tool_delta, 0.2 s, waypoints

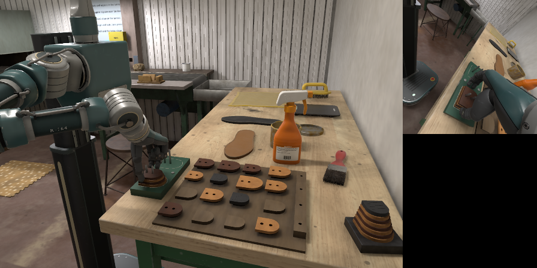R -152 362 708, 0 100 -1, 31 1 95, 57, tips 15 10 124, 23 83 125, 6 83 126, -10 42 58, -22 40 53. Camera 1314, -1 35 94, 100 3 0

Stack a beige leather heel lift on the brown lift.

R500500500500500500502t500499500i500501500m500501500r500498505l500499503
